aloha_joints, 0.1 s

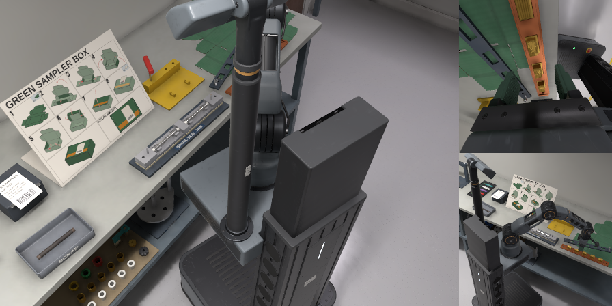R joints 37 44 84 0 53 -146, 481 -318 90, -1 1 -100, -95 -33 1, 64. Torso joints 490. Base. Camera -544 569 1168, 50 -38 -77, -59 -81 2
[0.647, 0.761, 1.469, 0.000, 0.925, -2.550, 0.68, 0.490, 0.000, 0.000, 0.000]

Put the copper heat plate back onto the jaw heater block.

[0.671, 0.831, 1.362, -0.001, 0.961, -2.581, 0.68, 0.490, 0.000, 0.000, 0.000]
